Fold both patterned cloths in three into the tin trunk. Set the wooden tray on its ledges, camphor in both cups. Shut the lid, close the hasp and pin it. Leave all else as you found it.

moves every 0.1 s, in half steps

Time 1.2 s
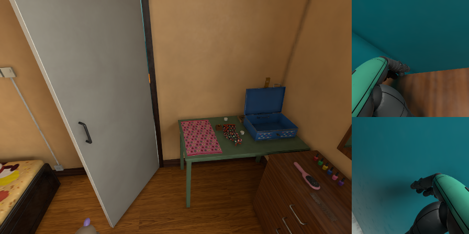C533 R593728720499600500557500418096t515488623i521606624m504606625r487607622l472604602e517724776 L700714756501600500442500582096t515512623i521394624m504394625r487393622l472396602e663706847

Lm500501500r500501500
R499500502t500506501i500494501m500494500r500494500l500496502 L485500502t500494501i500506501m500506500r500506500l500504502
R496502505500498500500t500511501i500489501m500488500r500488500l500491504e486498492 L465502504500502500500t500489501i500511501m500512500r500512500l500509504
R493504508500496500500t500511501i500488501m500488500r500488500e477496493 L435506508500504500500t500488501i500512501m500512500r500512500
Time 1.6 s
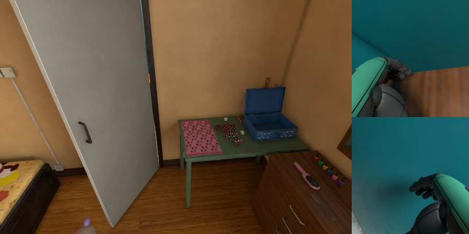C533 R593729721499600500558500419085t515497624i521596626m504597625r488597622l472598605e516724776 L696715757501600500443501582085t515503624i521404626m504403625r487403622l472402605e662707848

R489504509500494500500t500512500i500488500m500488500r500488500l500496502 L407510511500506500500t500488500i500512500m500512500r500512500l500504502
R488504511t500512500i500489500m500488500r500488500l501494503 L392510512500508500500t500488500i500511500m500512500r500512500l501506503
R488506513500496500500t500512500i500490500m500488500r500488500l501489503 L390510514502508501500t500488500i500510500m500512500r500512500l501511503
R490506514501494498500t500512500i500489500m500488500r500488500l500485502 L388510511501508502500t500488500i500511500m500512500r500512500l500515502
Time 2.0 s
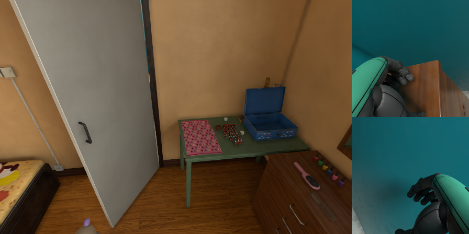C533 R590730723499600500561500421056t515511624i521582626m504582625r488582622l473587609e511723777 L674717759501600500447501585055t515488624i521418626m504418625r488418622l473413609e656712853

R490506512501494498500t500511500i500488500m500488500r500489500l500487500 L388512511501506502500t500489500i500512500m500512500r500511500l500513500
R488506511500494500500t500509500i500495500m500495500r500495500l500491500 L390514512502506501500t500492500i500505500m500505500r500505500l500510500
R488506511500494500500t500502500i500496500m500496500r500496500l500495500 L390514512500508500500t500498500i500504500m500504500r500504500l500505500
R488514511500494500500t500502500 L401528511499508502500t500498500
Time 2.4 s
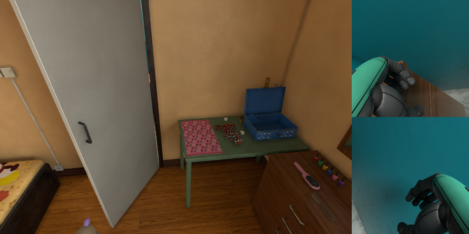C533 R588731726500600500564500423038t515520625i521573626m504573625r488573622l472575609e507722779 L651720762501600499451501587038t515480625i521427626m504427625r488427622l472425609e649716855

R490526512500494500500t500507499i500493499m500497499 L418550509501506502500t500493499i500506499m500503499
R490540512500494500500t500502500i500499500m500499500 L436574506t500498500i500501500m500501500
R490548512i500501500 L448592506500504500500
R491546510500496500500 L461588505m500499500
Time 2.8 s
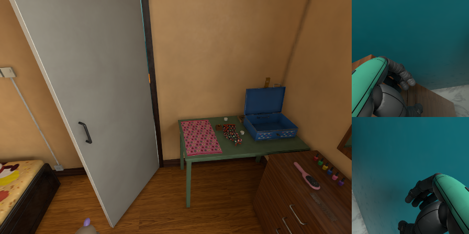C533 R586740728500600500567500426034t515523624i521571625m504572625r488572622l472575609e501721783 L638736763500600500454500589033t515477624i521429626m504429625r488428622l472425609e642718862

R493536508 L472568504
R496522505501498498500 L482542503
hold
hold
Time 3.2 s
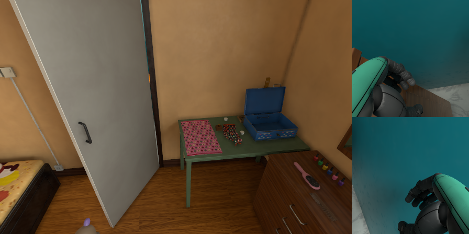C533 R586744729500600500568500427035t515522624i521572625m504572625r488572622l472575609e498720786 L635744764500600500454500589034t515478625i521428626m504428625r488428622l472425609e639718866

hold
L500500500
hold
L500500500 B500498499
B498494497
R498500499 B496488494
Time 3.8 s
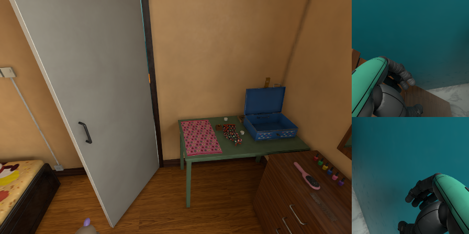C533 R584744728500600500568500426035t515522624i521572625m504572625r488572622l472575609e497720786 L633744763500600500455500589034t515478625i521428626m504428625r488428622l472425609e638718866

B494482490
R494500500500500500500 B493477487
R496500499 B491471484
B489466482
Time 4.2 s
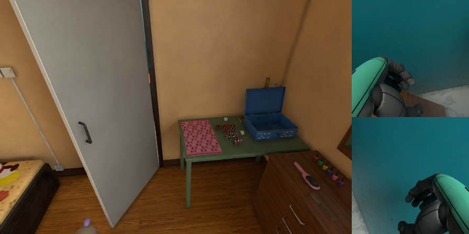C533 R569744725500600500565500424035t515522624i521572625m504572625r488572622l472575609e486720785 L620744757500600500458500591034t515478625i521428626m504428625r488428622l472425609e631718860

B487462479
B486458477
B485454475
B484452474
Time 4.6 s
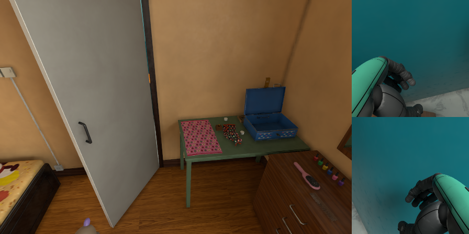C533 R544744719500600500559500419035t515522624i521572625m504572625r488572622l472575609e466720785 L597744748500600500465500594034t515478625i521428626m504428625r488428622l472425609e615718851

B483450472
B483449472
B483448472
B483449472
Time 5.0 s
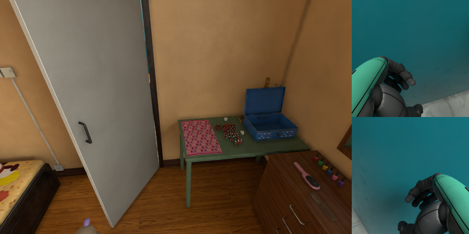C533 R518744715500600500553500415035t515522624i521572625m504572625r488572622l472575609e442720787 L573744740500600500471500596034t515478625i521428626m504428625r488428622l472425609e596718841

B483450472
B484452474
B485454475
B486457477
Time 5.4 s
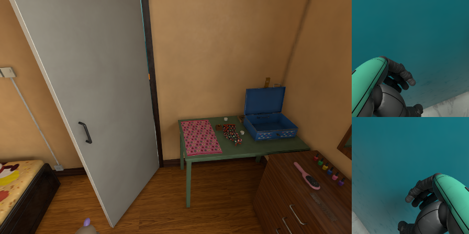C533 R486744714500600500546500411035t515522624i521572625m504572625r488572622l472575609e419720791 L542744734500600500480500598034t515478625i521428626m504428625r488428622l472425609e576718832

B487461479
B489466481
B490471484
B492476487
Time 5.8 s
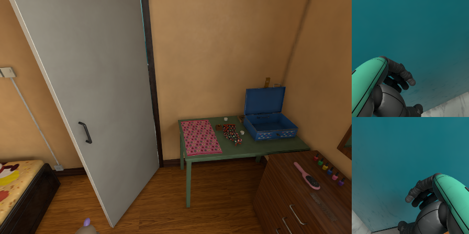C533 R466744714500600500541500409035t515522624i521572625m504572625r488572622l472575609e403720795 L524744731500600500485500599034t515478625i521428626m504428625r488428622l472425609e562718827

B494481490
B497488493
B498494497
B499496499
